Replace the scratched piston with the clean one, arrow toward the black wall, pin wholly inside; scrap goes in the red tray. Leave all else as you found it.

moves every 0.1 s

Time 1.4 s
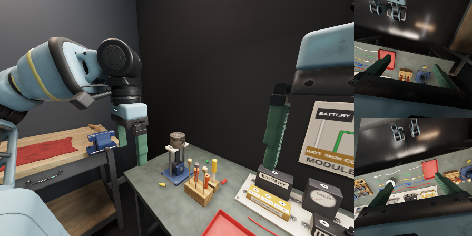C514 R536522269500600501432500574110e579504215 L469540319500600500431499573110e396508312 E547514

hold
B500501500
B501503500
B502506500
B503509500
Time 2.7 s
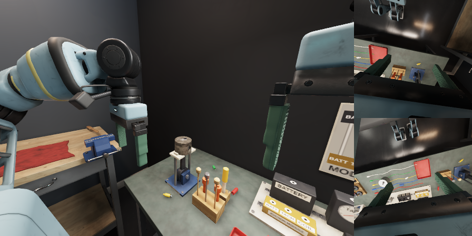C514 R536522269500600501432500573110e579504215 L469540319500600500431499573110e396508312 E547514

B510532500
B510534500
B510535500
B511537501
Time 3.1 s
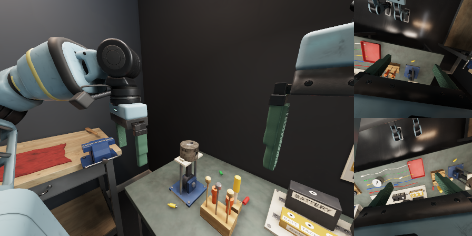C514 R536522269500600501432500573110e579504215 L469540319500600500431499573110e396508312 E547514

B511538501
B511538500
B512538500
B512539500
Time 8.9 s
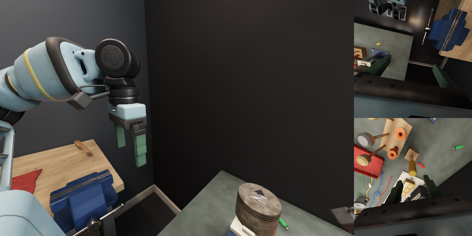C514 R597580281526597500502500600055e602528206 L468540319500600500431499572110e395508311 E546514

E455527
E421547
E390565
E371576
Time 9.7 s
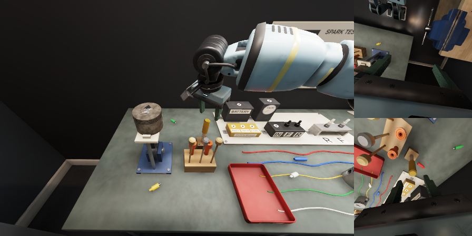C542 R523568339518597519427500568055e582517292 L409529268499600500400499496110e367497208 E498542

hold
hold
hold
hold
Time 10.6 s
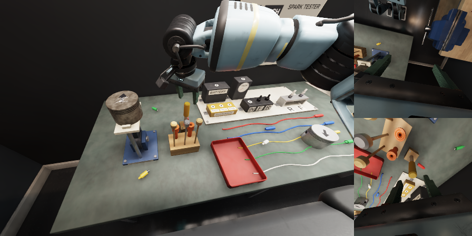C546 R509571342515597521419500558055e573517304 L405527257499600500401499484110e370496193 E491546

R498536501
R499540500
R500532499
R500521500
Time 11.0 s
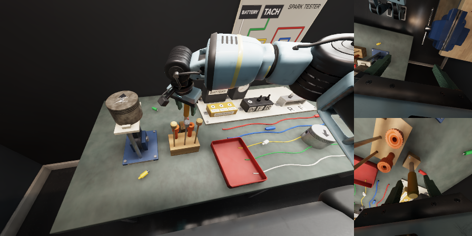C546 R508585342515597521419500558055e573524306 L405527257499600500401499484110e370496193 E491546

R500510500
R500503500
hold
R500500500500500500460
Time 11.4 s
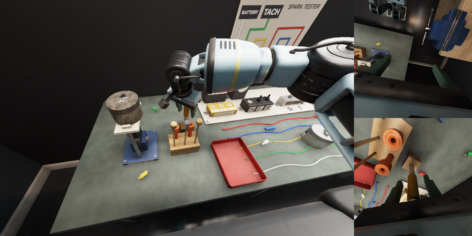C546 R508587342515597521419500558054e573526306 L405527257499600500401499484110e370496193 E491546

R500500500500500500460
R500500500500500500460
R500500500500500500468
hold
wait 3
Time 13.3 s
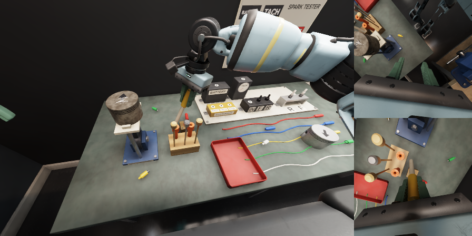C546 R506570337479598498433487573023e586525303 L421538281531595490435514425046e376488215 E491546

R496493492490507515500 L514509521495483493500e494512520
R496493493490507515500 L514509522495484493500e493514520
R497493493491507515500 L514509522496484493500e495512518
R497492493491507515500 L514508522496484493500e496511516
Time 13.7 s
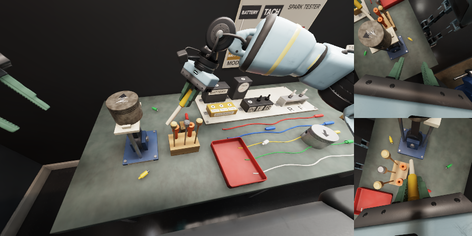C546 R504566333457590488444484581023e594531301 L427542291543590493458513410046e374493224 E491546

R497492492491506515500 L514508521496484493500e497511515
R497493492491506515500 L513508522495483492500e496513515
R497492493491507515500 L513508522495483492500e495516516
R498491494491507515500 L513508522496484493500e497514514
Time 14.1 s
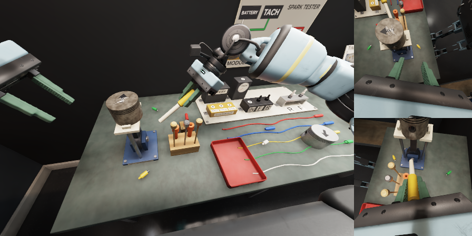C546 R503563330437575482456484589023e602537299 L433545301554584499483509402046e372499232 E491546

R498492493491506515500 L513509522496484493500e498513514
R498491493491506515500 L513508522495484493500e499511513
R498490494491507515500 L512508522496484493500e500510512
R498491494490507515500 L511507520496486494500e500510511
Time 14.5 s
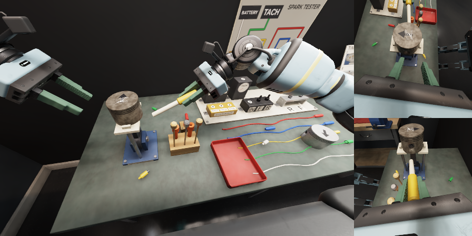C546 R502559327420556480469489594023e609544295 L439549311561579507508503400046e372503238 E491546

R498490495491506515500 L507504512498491496500e500507508
R499490495491506515500 L503502505499496498500
R499491494491507514500
R499492495492506513500
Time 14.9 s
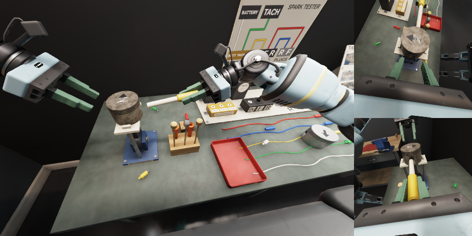C546 R501555325408534483480497598023e614551290 L441550314564576510516500401046e372505240 E491546

R499495497495503509500
R500498499498501504500 L500500500
hold
hold
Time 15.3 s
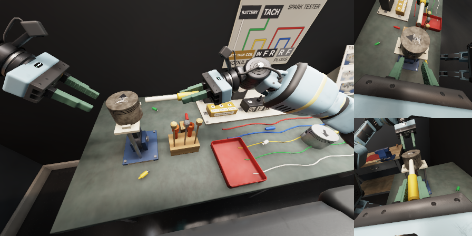C546 R501553324405526484483500599023e616553288 L441550314564576510516500401046e372505240 E491546

hold
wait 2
R498510501
R497518501
R494516500
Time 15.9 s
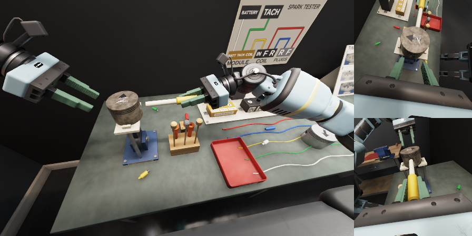C546 R500558324405526484483500599023e615556288 L441550314564576510516500401046e372505239 E491546

R491508499
R489503498
R489501498
R489500498
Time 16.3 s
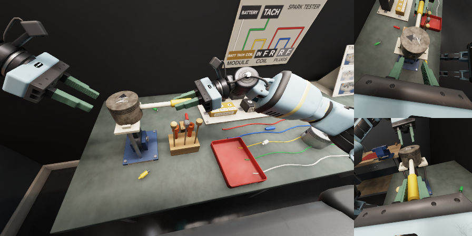C546 R496560324405526484483500599023e613557290 L441550314564576510516500401046e372505240 E491546

R489500498e495494505
R488500498e493495506
R487499498
R486500498
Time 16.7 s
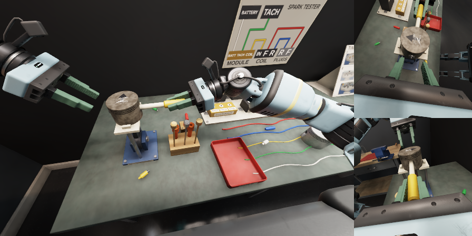C546 R490559323405526484483500599023e610555293 L441550314564576510516500401046e372505240 E491546

R487500498
R488500498
R490500499
R493500499
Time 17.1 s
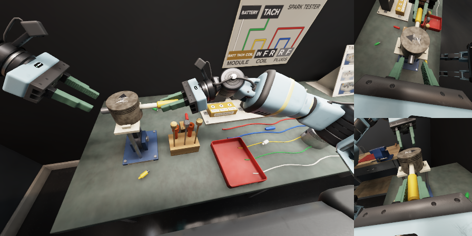C546 R485560322405526484483500599023e606555295 L441550314564576510516500401046e372505240 E491546

R496500499
hold
R499500500
hold
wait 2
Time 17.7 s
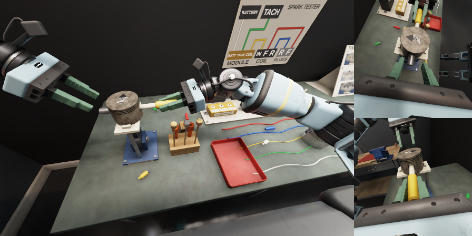C546 R484560322405526484483500599023e605555295 L441550314564576510516500401046e372505240 E491546

R511499501 L504507502
R521499503 L508514504e500507507
R525500504 L510517504e499511509
R525501504 L509517504500499500500e500509508
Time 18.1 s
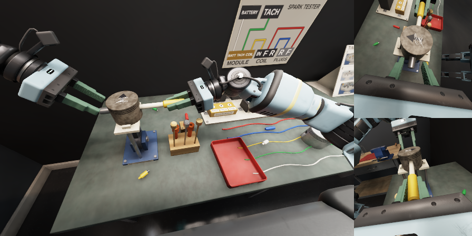C546 R492560323405526484483500599023e610556292 L443555315564577510516500401046e372508242 E491546

R524500504 L505515502e500506505
R522500504 L502513500
R514499502 L500508500
hold
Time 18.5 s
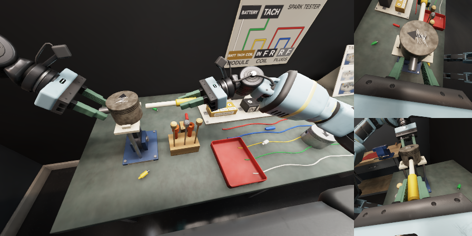C546 R501559325405526484483500599023e615556288 L445561316564576511517500401046e372510244 E491546

hold
R499500500 L499500500500500501460
L500499500500500501460
L500499500500500500460
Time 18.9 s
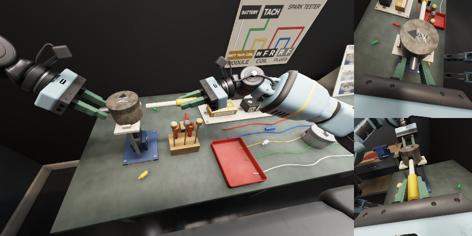C546 R501559325405526484483500599023e615556288 L445561316563577511517500401027e372509244 E491546

L500500500500500500472
R500500500
hold
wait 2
R501503502504497494500 L492500499
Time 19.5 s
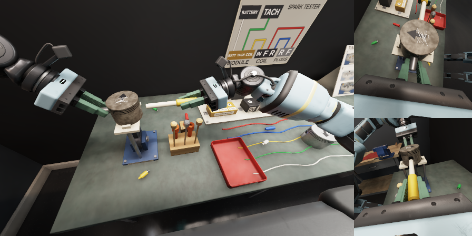C546 R501559325405526484483500599023e615556288 L445561316563577511517500401019e372509244 E491546

R501507504508494487500 L484500498
R501508505509493485500 L479500497
R501507505509493485500 L480500497
R502507506509494485500 L481500497
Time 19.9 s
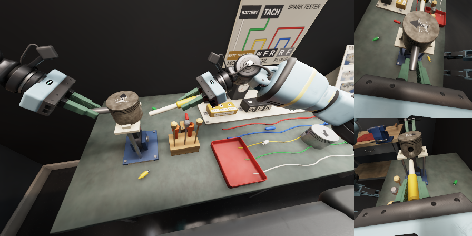C546 R501563326414547480473492596023e611550293 L437561314563577511517500401019e369512240 E491546

R503507506509494485500 L480498497
R503507505510493485500e487480509 L473492495
R503506505510493485500 L465486493
R502506506509494485500 L462483491
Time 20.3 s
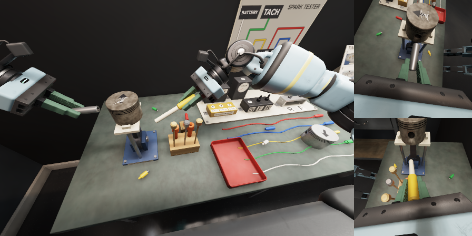C546 R502566329429568480461485591023e605542297 L425558312563577511517500401019e365514234 E491546

R503507507509494485500 L465484492
R503506506509493485500 L479490496
R504506506509493485500 L492495499
R504505507509493485500
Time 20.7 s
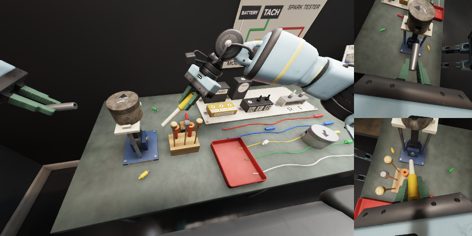C546 R504569332449584485448484584023e597535300 L415553310563577511517500401019e363515229 E491546

R504505507509494485500
R503505506509494485500
R503505507509493485500
R504505507509493485500e482483503
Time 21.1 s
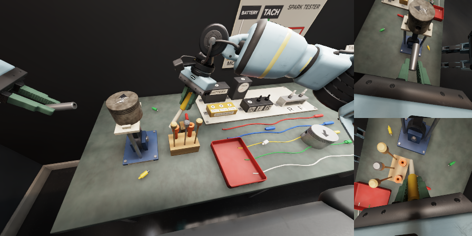C546 R505571335471595493437486576023e589530303 L415553310563577511517500401019e363515229 E491546

R504504507510493486500 L500500500
R504503508510493486500
R503503508509494485500 L500499500501500500500
R503503508509494485500
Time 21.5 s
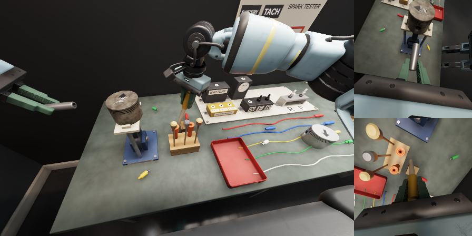C546 R507573338493600505427491567023e582523304 L415553310563577511517500401019e363514229 E491546

R503504507509493485500
R503503507509493486500
R503502507508494487500
R502501504505497492500
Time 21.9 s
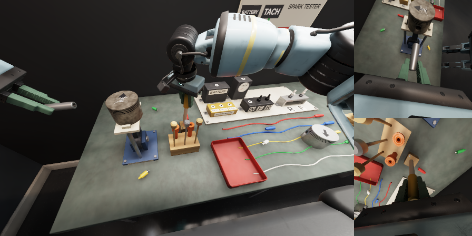C546 R508574341513597519419499559023e574520304 L415553310563577511517500401019e363515229 E491546

R501500501502499497500
R500500500501499499500
R500500500
hold
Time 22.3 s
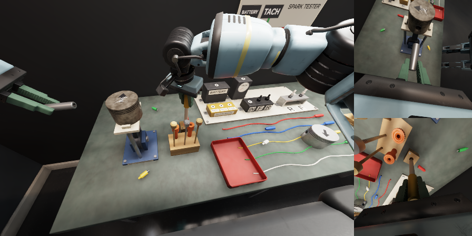C546 R508574342516596521418501558023e573519304 L415553310563577511517500401019e363514229 E491546

hold
hold
R499504501
R499508501
R499509501
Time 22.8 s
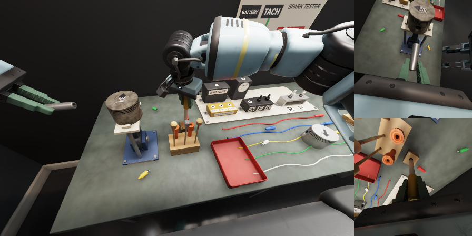C546 R508577342516596521418500558023e573520305 L415553310563577511517500401019e363515229 E491546

R500508500
R500507500
R500507500
R500506500
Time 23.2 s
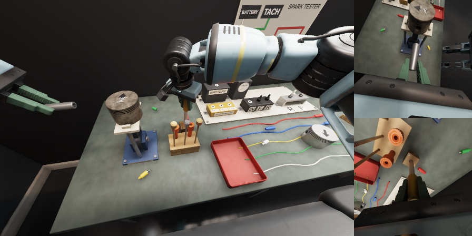C546 R508580342516596521418501558023e572522305 L415553310563577511517500401019e363515229 E491546

R500505500
hold
hold
hold
R500511500
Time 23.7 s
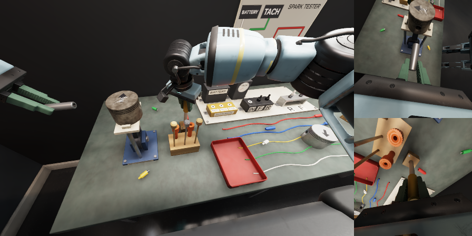C546 R508581342516596521418501558023e572522305 L415553310563577511517500401019e363515229 E491546

R500521500500500500523
R500517500 L500500500
hold
hold
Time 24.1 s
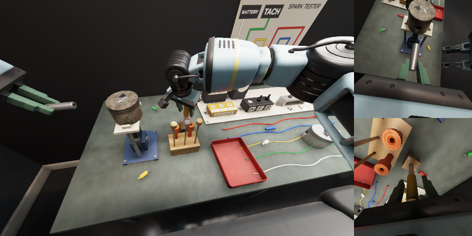C546 R508587342516596521418501558046e572525306 L415553310563577511517500401019e363515229 E491546

hold
hold
hold
hold
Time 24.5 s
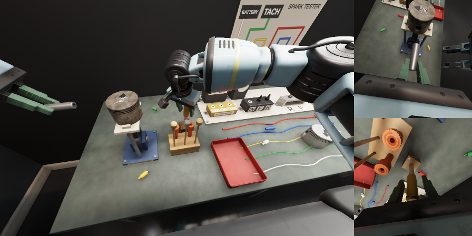C546 R508587342516597521418501558046e572525306 L415553310563577511517500401019e363515229 E491546

R500477500
R500456500500501500540e501476494
R499454499500504500540
R498466498500508500540
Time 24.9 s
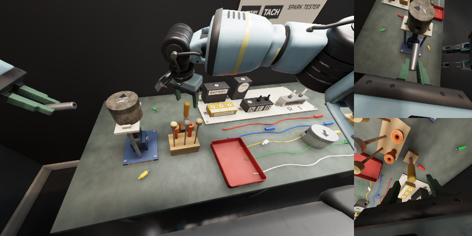C546 R508571342516597521421500561076e572518304 L415553310563577511517500401019e363515229 E491546

R496479498500513500540
R495486498500517501527
R495490497500518500500
R495490496500519500500
